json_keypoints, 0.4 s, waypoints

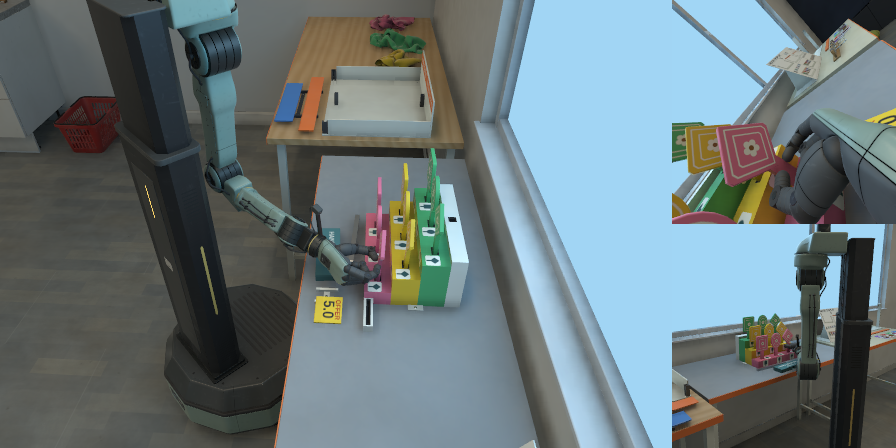R 187 -521 92, 77 -62 -13, -63 -77 -9, 8, tips 22 37 129, 24 72 131, 8 55 76, -13 52 67. Base. Camera -528 -1167 994, 51 59 -63, 75 -66 -1
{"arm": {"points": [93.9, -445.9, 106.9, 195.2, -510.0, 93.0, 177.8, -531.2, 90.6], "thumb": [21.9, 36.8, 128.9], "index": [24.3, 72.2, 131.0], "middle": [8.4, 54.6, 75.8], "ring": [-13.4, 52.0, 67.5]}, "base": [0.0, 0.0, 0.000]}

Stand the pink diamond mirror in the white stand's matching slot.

{"arm": {"points": [93.7, -446.2, 117.3, 189.9, -510.4, 83.5, 177.0, -525.5, 81.5], "thumb": [23.6, 47.6, 123.8], "index": [26.1, 61.2, 125.4], "middle": [8.4, 54.6, 75.9], "ring": [-13.4, 52.1, 67.5]}}
